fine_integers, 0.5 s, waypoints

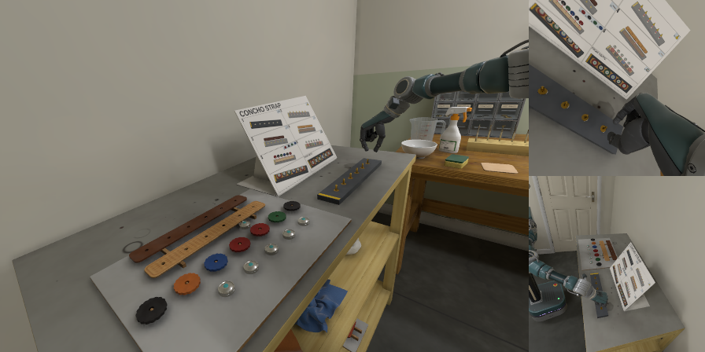R 370 -751 78, -2 0 -100, 98 -21 -2, 7, tips 15 31 124, 16 63 125, 6 44 74, -10 40 65, -22 39 59. Base. Camera 283 194 352, 47 -80 -37, -88 -47 -9
37019,-75069,7754,-24322,-19611,245,701,1516,3122,12413,1560,6272,12520,617,4374,7363,-995,4037,6537,-2161,3927,5916,0,0,0

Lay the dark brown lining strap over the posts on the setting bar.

36993,-75075,8062,-24470,-19760,-104,748,1584,3119,12415,1547,6262,12515,611,4372,7352,-998,3980,6592,-2094,3913,5850,2,-61,6
